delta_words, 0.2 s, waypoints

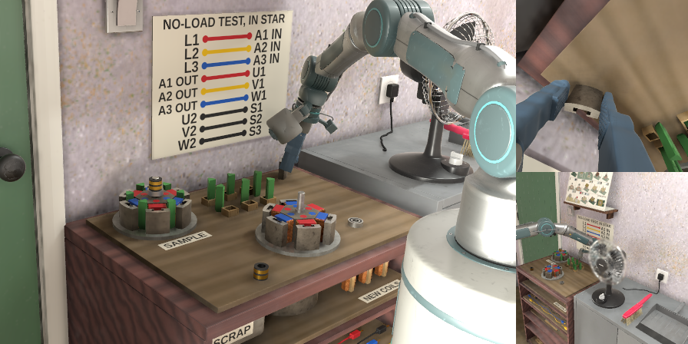R 107 553 1605, -24 97 6, -23 0 -97, 47. Camera 604, 2 34 94, 100 -6 0

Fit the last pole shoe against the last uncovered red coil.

R right 2 up 15 near 5 ccw 1 close 10
